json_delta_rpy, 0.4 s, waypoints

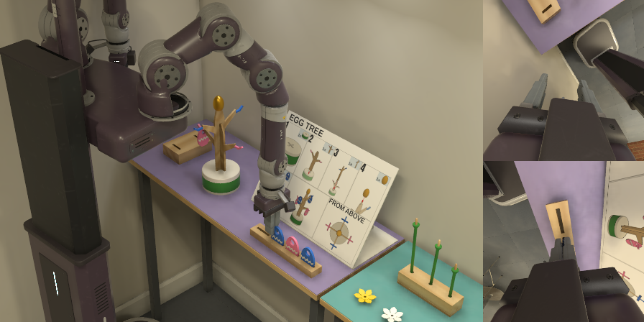R 296 -337 836, 2 0 -100, 99 -14 2, 6. L 275 241 1091, 1 0 -100, -76 -66 -1, 61. Base. Camera -990 -1382 2130, 62 56 -54, 67 -74 0

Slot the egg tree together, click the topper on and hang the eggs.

{"right": {"position": {"x": -5.5, "y": 20.1, "z": 41.1}, "rotation": {"roll": 0.1, "pitch": 0.3, "yaw": 0.0}, "grip": 0.00}, "left": {"position": {"x": 0.1, "y": -0.1, "z": 0.1}}, "base": {"forward": 0.4, "left": -0.4, "turn_left": 0.0}}
